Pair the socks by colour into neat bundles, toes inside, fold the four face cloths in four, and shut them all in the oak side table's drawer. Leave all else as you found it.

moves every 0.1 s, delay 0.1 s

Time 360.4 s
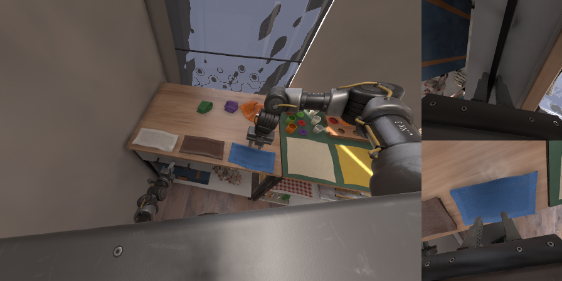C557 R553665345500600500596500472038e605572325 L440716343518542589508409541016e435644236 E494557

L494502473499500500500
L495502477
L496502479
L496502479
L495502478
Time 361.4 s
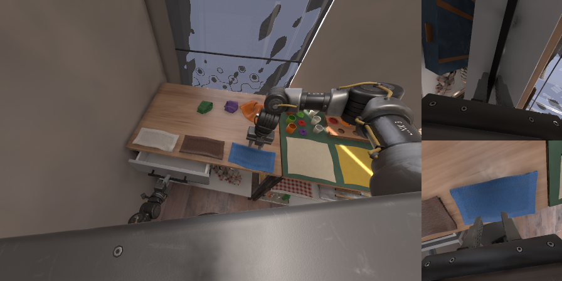C557 R553665345500600500596500472038e605572325 L436716324518542589508409541016e434643218 E494557

L495502477
L495502477
L495502477
L496503478
L496503478
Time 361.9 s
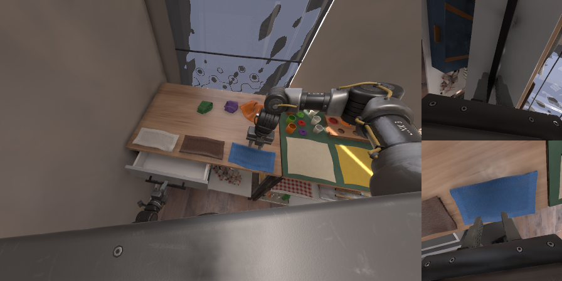C557 R553665345500600500596500472038e605572325 L434716315518542589508409541016e433642211 E494557

L495503478
L495503478
L496503480
L496502482
L497503485
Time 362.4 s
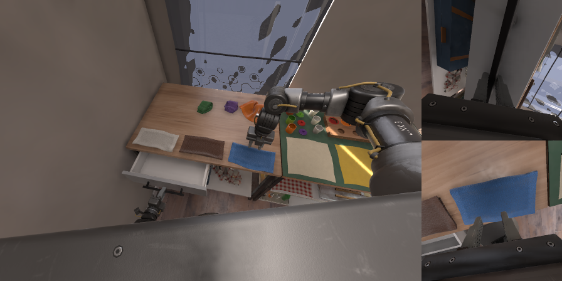C557 R553665345500600500596500472038e605572325 L432716307518542589508409541016e433640205 E494557

L498503489
L498503492
hold
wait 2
L499503495
L498503493
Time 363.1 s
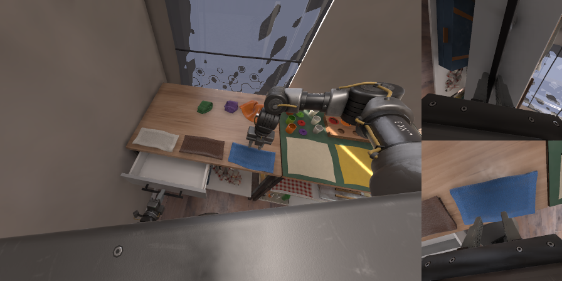C557 R553665345500600500596500472038e605572325 L432716305518541589508409541016e432640203 E494557

L498503490
L497503488
L497503486
L497503485
L497503484
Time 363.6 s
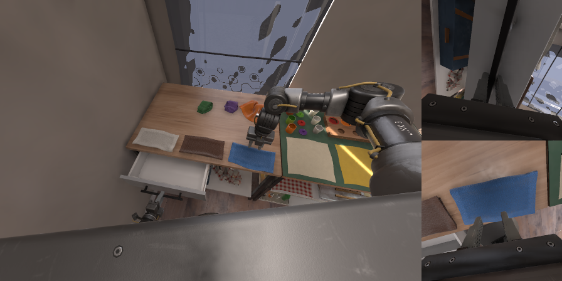C557 R553665345500600500596500472038e605572325 L431716301518541589508409540016e432639201 E494557

L496503484
L496503484
L496503484
L496503484
L496503484
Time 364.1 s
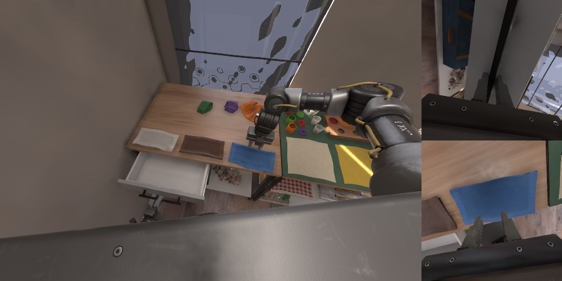C557 R553665345500600500596500472038e605572325 L430716296518541589508409540016e431637197 E494557

L496503484
L496503483
L496503483
L496503484
L496503485
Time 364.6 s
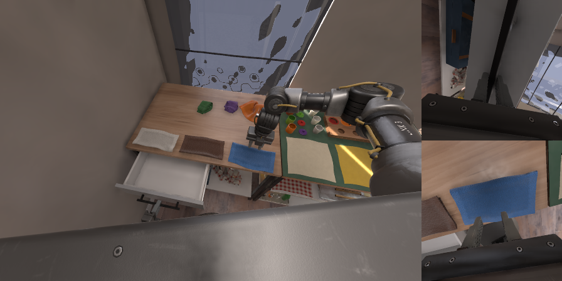C557 R553665345500600500596500472038e605572325 L429716290518541589508409540016e430636193 E494557

L496503484
L496503485
L497503487
L497503490
L498503491
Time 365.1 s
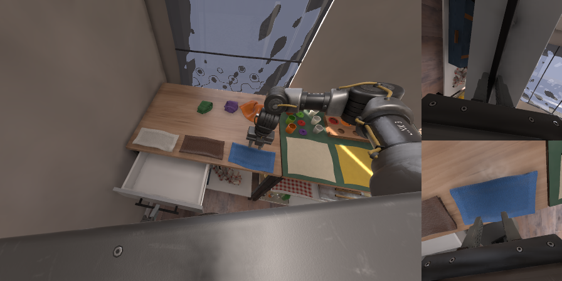C557 R553665345500600500596500472038e605572325 L428716285518541589508409540016e430634190 E494557

L498503493
hold
hold
L498503492
L497503488
L496503485
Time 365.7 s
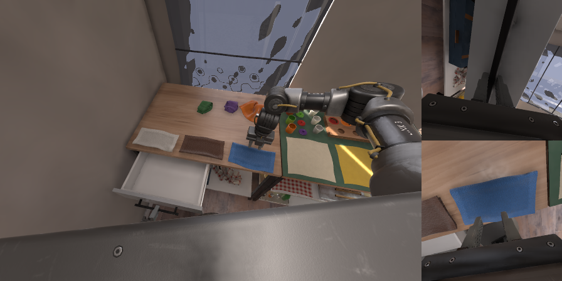C557 R553665345500600500596500472038e605572325 L428716284518541589508409540016e430634189 E494557

L497503485
L497503487
L497503487
L497503486
L497503486
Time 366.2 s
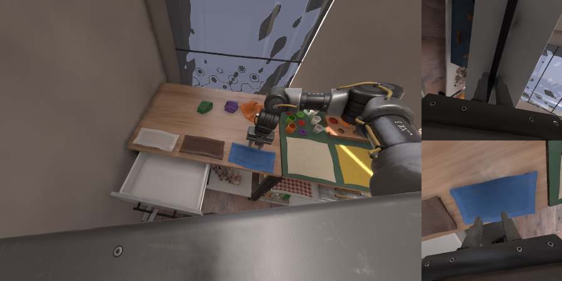C557 R553665345500600500596500472038e605572325 L427716279518541589508409540016e429632187 E494557

L497503489
hold
hold
hold
L498503493
L497503489
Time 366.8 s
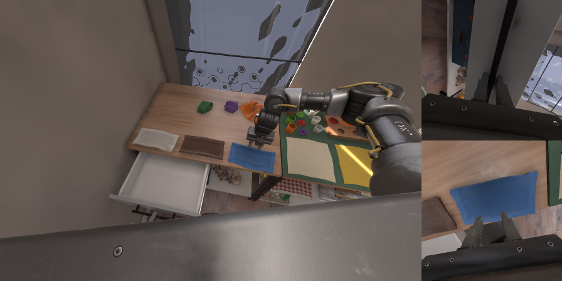C557 R553665345500600500596500472038e604572325 L426716277518541589508409540016e428632186 E494557

L497503486
L497503486
L497503486
L496503482
L495503479
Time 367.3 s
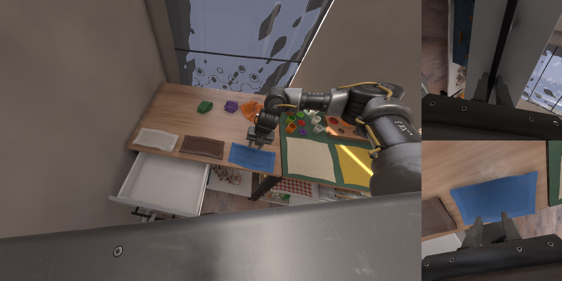C557 R553665345500600500596500472038e604572325 L426716274518541589508409540016e428631184 E494557

L495503476
L494503475
hold
R499498498
hold
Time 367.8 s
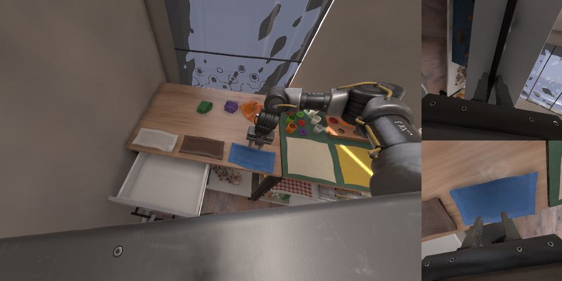C557 R553665345500600500596500472038e604572324 L425716273519539590508408538016e427631183 E494557

hold
R500498497 L497505485
L498505490
L499505495
R499499499 L499505499
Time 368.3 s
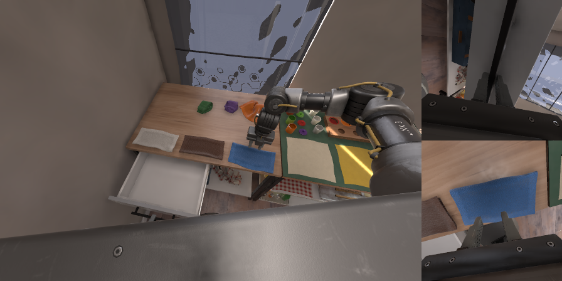C557 R553665345500600500596500472038e605572325 L425716274519540590508408539016e428631184 E494557

L500505500
L500505500
R500500500
hold
hold
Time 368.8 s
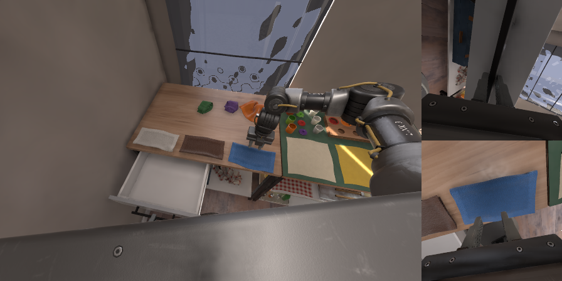C557 R553665345500600500596500472038e605572325 L426716274519540590508408539016e428631185 E494557

L500505501497500500524
L500505501
R499500501
L500505501
R499500501 L500501501
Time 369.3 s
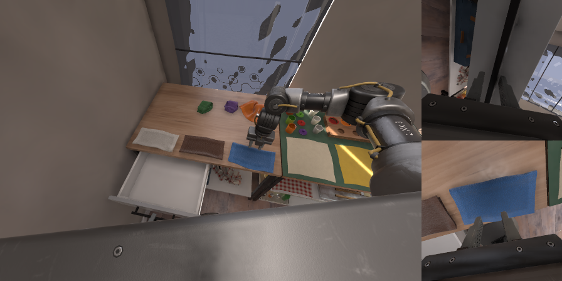C557 R553664345500600500596500472038e605572325 L426717274519542589508409541040e428631185 E494557

hold
hold
hold
hold
L499498494
L497496487
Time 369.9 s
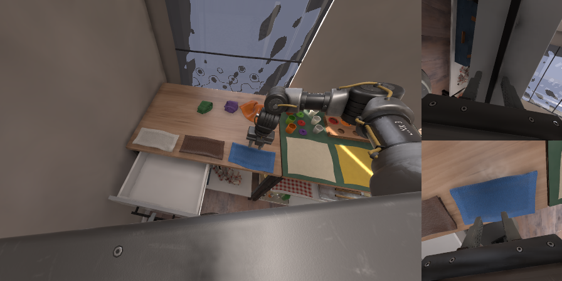C557 R553665345500600500596500472038e605572325 L426717274519543589508410542040e428631184 E494557

L496492479
L495487478499500501500
L496480485497501504500e502483474
L497474494494503508500
L498467499492505509500
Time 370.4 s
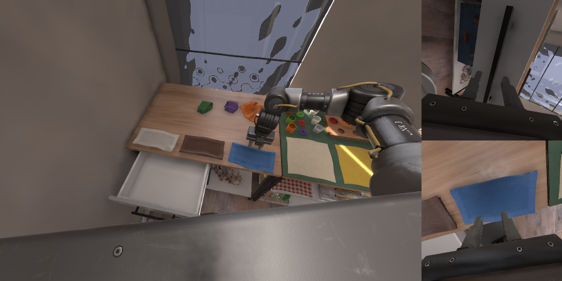C557 R553664346500600500596500472038e605572325 L424710266518546587512411544040e429623173 E494557

L498463500492505510500
L498462501492505510500
L497464501492505510500
L496468502493506510500
L497474503494506510500
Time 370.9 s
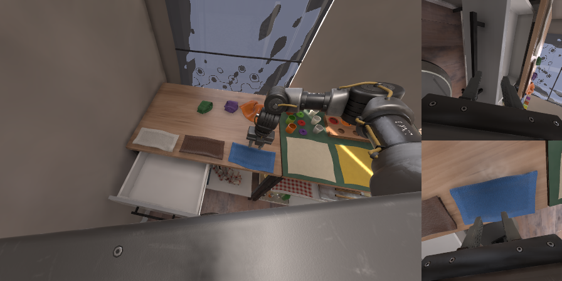C557 R553664346500600500596500472038e605572325 L422692266516561577531423555040e429614163 E494557

L497478507495508510500
L497481511495509509500
L497481517496509509500
L498483521496509509500
L498484524496509510500
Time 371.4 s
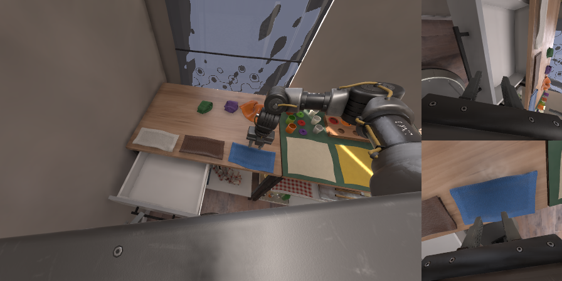C557 R553664346500600500596500472038e605572325 L421681271515571569551435556040e422615164 E494557

L497485527496510510500
L497486528495510509500
L498488529495509509500
L498491529496509509500
L498493529496509509500
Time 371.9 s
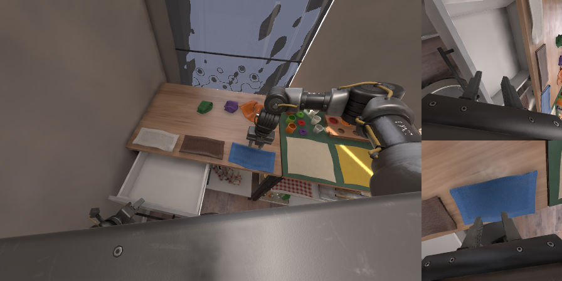C557 R553664345500600500596500472038e605572325 L420674285513578561570450550040e407624179 E494557

L498494527495510509500
L499495526495511508500
L499497525495512506500
L498498525495512505500
L498499524494511505500
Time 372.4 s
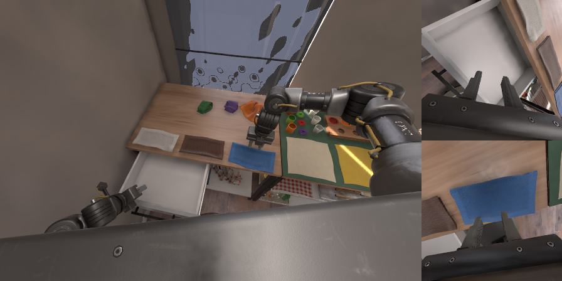C557 R553664346500600500596500472038e605572325 L419671299512584552585464539040e383626207 E494557

L499498524494511506500
L499498525494512506500
L498498525494512505500e478485565
L498499525493512505500e481482562
L498499525494512506500e487481558
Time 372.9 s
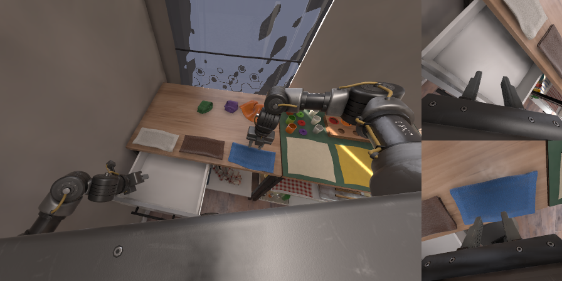C557 R553664345500600500596500472038e605572325 L418670311512590541594476523040e370620240 E494557

L499499525494512506500e493483553
L499498525494511505500e496482550
L499498526494511505500e497479549
L499499527494512506500e499477547
L499499527494512506500e502477544
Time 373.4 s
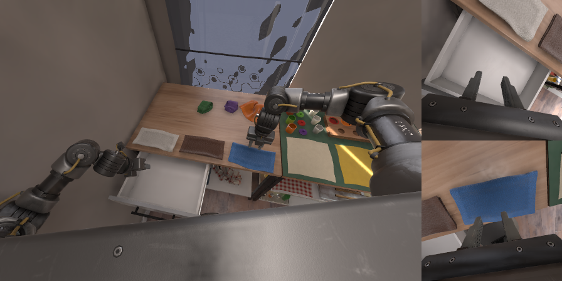C557 R553664345500600500596500472038e605572325 L418670324510595529599488505040e368610265 E494557

L499498527495512505500e505478541
L498499528495511505500e507479539
L497500528494511505500e510480538
L498501525495510505500e511481534
L499500520496509504500e510482528
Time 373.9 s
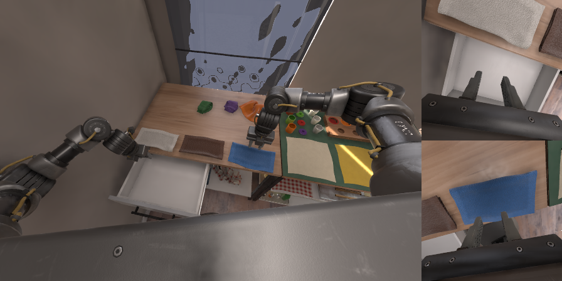C557 R553664345500600500596500472038e605572325 L417670338505598518599497486040e372600285 E494557

L501498514497506503500e508486521
L500498510498504502500e506490514
L500500505e503495507
hold
hold
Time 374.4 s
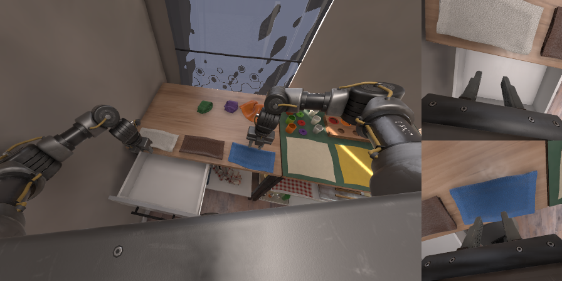C557 R553664345500600500596500472038e605572325 L417670344503599514597500477040e374595291 E494557

hold
hold
L500500500
L500500501
L501501504
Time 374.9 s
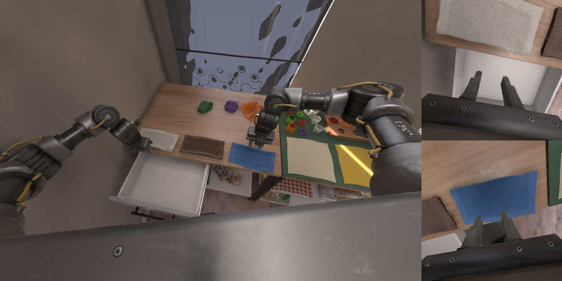C557 R553664345500600500596500472038e605572325 L417670344503599514597500478040e374595291 E494557

L503502509499500501500e507495510
L506504516498500501500e512490518
L507506522497500501500e517487523
L507509528497500501500e522486527
L507511531497500501500e528488528
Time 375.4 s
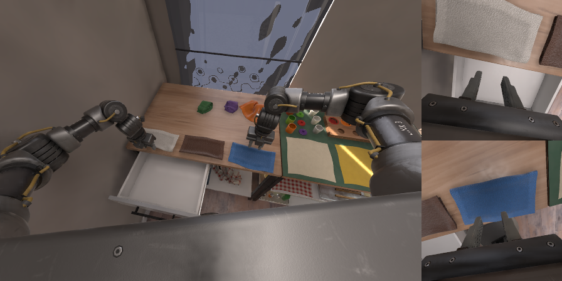C557 R553665345500600500596500472038e605572325 L419673353502599510597501478040e381591301 E494557

L506513532497500501500
L504514531496500500500
L499516529496500500500
L495517527497500501500
L494513519498500501500
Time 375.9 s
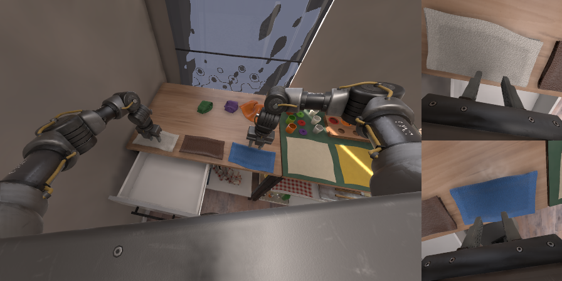C557 R553664345500600500596500472038e605572325 L420680369501600503597500477040e402588313 E494557

L495508512499500501500
L496506507e528494511
L499510505500499500500e529496509
L498508507500499500500e529496509
L494506508499500501500e528500505
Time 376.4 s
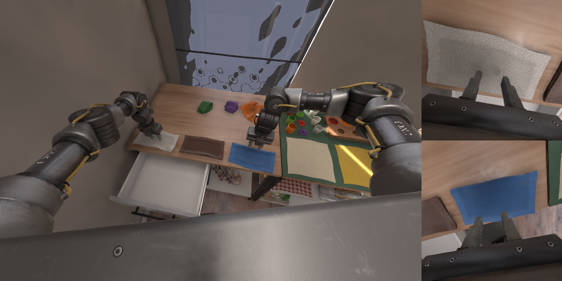C557 R553665345500600500596500472038e605572325 L419685373501600502598500478040e419586318 E494557

L490503509499500501500e527506501
L493503507498500501500e524512497
L497501504e513509497
Le505503499
L499501499500501500500
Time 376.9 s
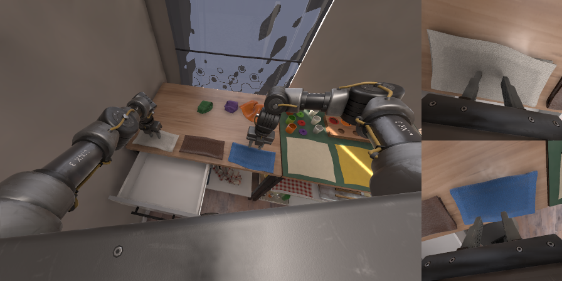C557 R553664346500600500596500472038e605572325 L417685377500600500598500478040e428589318 E494557

hold
hold
hold
Le505505498
Le512512495
L500500500e515516493
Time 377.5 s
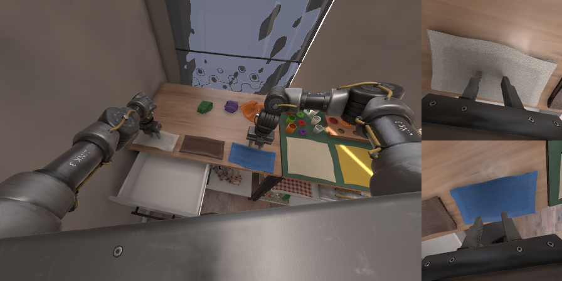C557 R553664345500600500596500472038e605572325 L417686376500600500597500477040e430591317 E494557

Le514516492
hold
hold
hold
R500499500 L500499500
Re502508498 Le503503500
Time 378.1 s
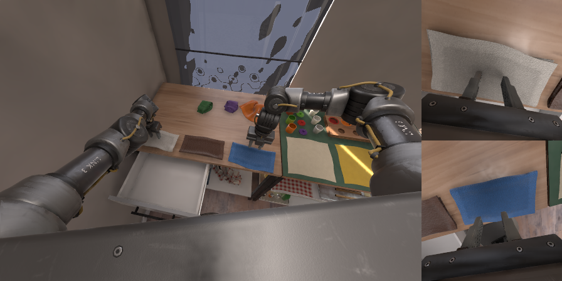C557 R553664345500600500596500472038e605572325 L417686376500600500597500477040e433595315 E494557

Re503518496 Le504503503
Re503525494 L500500500e503503505
R500500500e502524495 Le501501506
Re501517497 L500500500
R499501500 Le500499503
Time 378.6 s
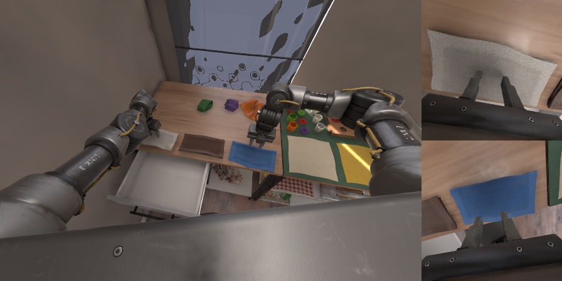C557 R553659345500600500596500472038e606577323 L417681376500600500597500477040e434592317 E494557

hold
R500500500
hold
hold
hold
L500504499500499500500
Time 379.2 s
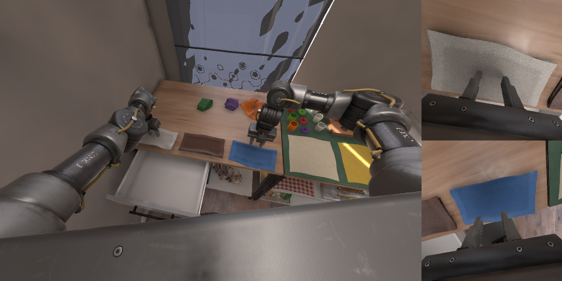C557 R553659346500600500596500472038e606577323 L417680376500600500597500477040e434590317 E494557

L500507499e492498501
L500509499500499500500e488496502
L500507501e488495502
L501505500e493497501
hold
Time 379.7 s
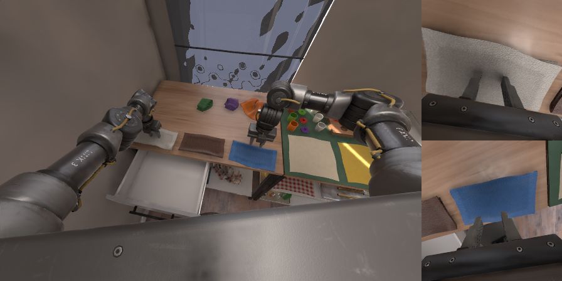C557 R553659346500600500596500472038e606577323 L417684376500600500598500478040e430589318 E494557

L500500500
hold
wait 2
L500501500e495498501
Le495497501
hold
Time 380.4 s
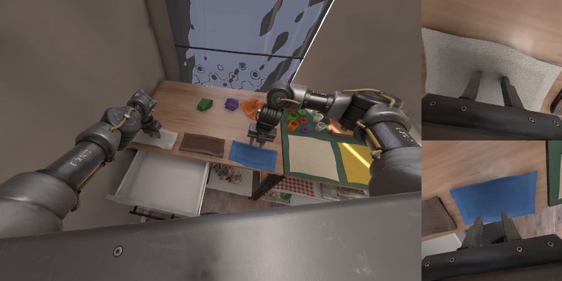C557 R553659346500600500596500472038e606577323 L417684376500600500598500478040e428588318 E494557

hold
hold
hold
L500501500
Le495498501
L500501500
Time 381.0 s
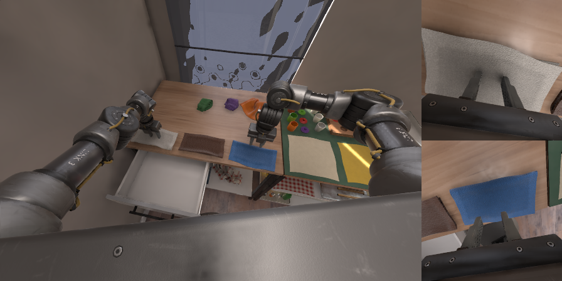C557 R553659346500600500596500472038e606577323 L417684376500600500598500478040e428588318 E494557

hold
hold
hold
L500501500
L500502500e496498500
Le495498500
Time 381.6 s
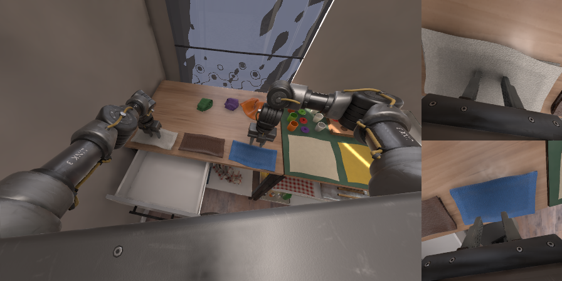C557 R553659346500600500596500472038e606577323 L417684376500600500598500478040e427587319 E494557

L500501500500499499503
L500501500500499499503
L500501500500500500503
L500501499500500500497
hold
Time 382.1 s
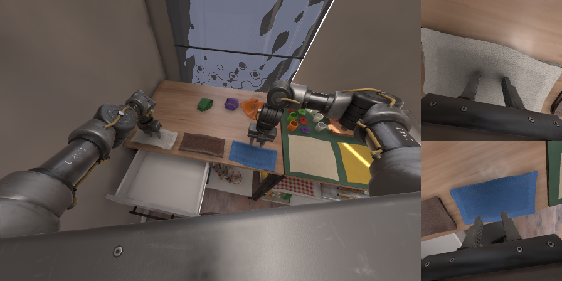C557 R553659346500600500596500472038e606577323 L417684376500600500598500479041e426587319 E494557

L500501500500500500500
hold
hold
L500500500500500500496
hold
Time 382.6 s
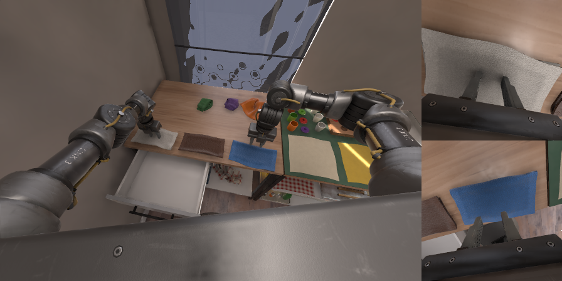C557 R553659346500600500596500472038e606577323 L417684376500600500598500479036e426587319 E494557

hold
L500501499
L500501499500500500494
hold
L500501500
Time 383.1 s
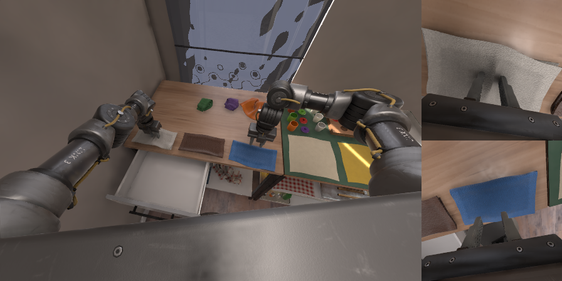C557 R553659346500600500596500472038e606577323 L417684376500600500598500479030e426587319 E494557

hold
L500501500500500500494
hold
hold
hold
L500501500500500500495
